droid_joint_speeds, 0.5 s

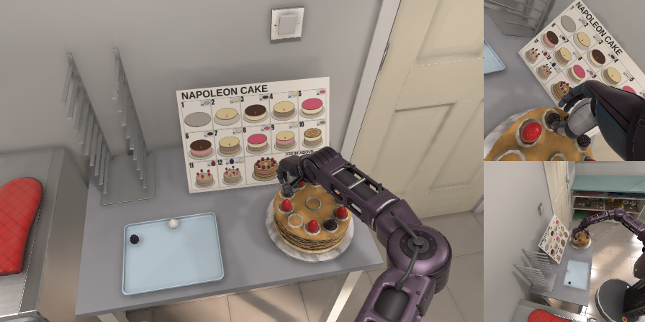R joints 99 41 -111 76 95 -41 9, 633 -180 939, 0 0 -100, 90 44 0, 26, tips 13 20 104, 19 59 106, 5 58 105, -8 34 55, -18 34 49. Torso joints 629. Base. Camera 43 -89 1721, 65 3 -76, 3 -100 -1

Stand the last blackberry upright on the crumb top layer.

[0.17, -0.27, -0.17, 0.31, -0.35, 0.02, 0.77, 0.61, 0.000, -0.004, 0.000, 0.000, 0.004, 0.000, 0.000, 0.006, 0.000, 0.000, 0.000, 0.000, 0.000, 0.000, 0.000, 0.001, 0.000, 0.000, 0.000]
